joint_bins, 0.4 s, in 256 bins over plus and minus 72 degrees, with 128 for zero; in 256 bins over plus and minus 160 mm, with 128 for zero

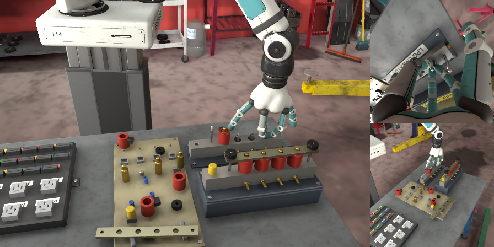R joints -65 52 87 0 41 56, 309 544 922, 0 0 -100, 99 16 0, 8, tips 0 -10 147, 89 -29 145, 7 11 146, -7 10 147, -89 -29 145. Torso joints 804. Camera 1068 368 1477, -81 -5 -58, -6 100 1

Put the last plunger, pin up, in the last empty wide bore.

128 129 128 128 127 128 17 128 122 130 128 128 128 133 133 130 125 133 130 128 128 128 128
